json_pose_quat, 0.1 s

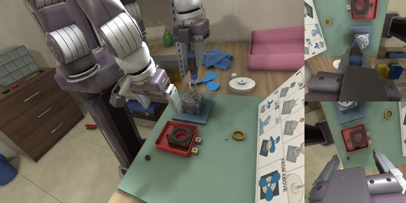R 380 -232 214, 3 26 -97, 99 -10 1, 94. L 429 -48 259, 0 0 -100, -98 22 0, 29. Base. Camera 584 -545 497, -49 66 -57, 87 43 -24
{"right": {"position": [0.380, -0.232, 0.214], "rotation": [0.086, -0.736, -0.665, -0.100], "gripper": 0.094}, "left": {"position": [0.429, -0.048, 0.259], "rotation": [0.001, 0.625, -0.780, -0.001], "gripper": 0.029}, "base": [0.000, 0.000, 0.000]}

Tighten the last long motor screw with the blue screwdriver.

{"left": {"position": [0.426, -0.048, 0.259], "rotation": [0.001, 0.803, -0.595, -0.001], "gripper": 0.000}}
